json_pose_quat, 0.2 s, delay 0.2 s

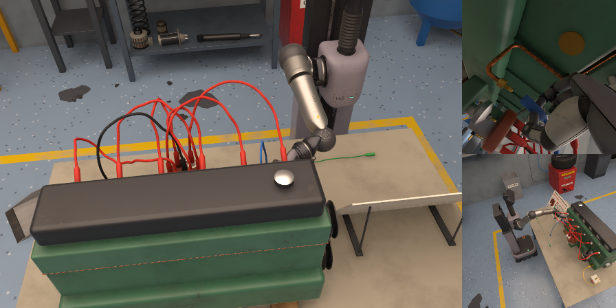R 587 -400 230, -24 -93 -28, 97 -26 2, 3, tips 15 27 90, 15 47 92, 6 38 53, -8 37 47. Base. Camera 1333 -521 1102, -69 4 -72, 10 99 -4
{"arm": {"position": [0.587, -0.400, 0.230], "rotation": [0.372, 0.637, 0.484, -0.472], "gripper": 0.003, "thumb": [0.015, 0.027, 0.090], "index": [0.015, 0.047, 0.092], "middle": [0.006, 0.038, 0.053], "ring": [-0.008, 0.037, 0.047]}, "base": [0.000, 0.000, 0.000]}

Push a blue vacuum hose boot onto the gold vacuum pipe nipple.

{"arm": {"position": [0.589, -0.399, 0.218], "rotation": [0.348, 0.593, 0.500, -0.527], "gripper": 0.000, "thumb": [0.015, 0.035, 0.087], "index": [0.017, 0.039, 0.088]}}
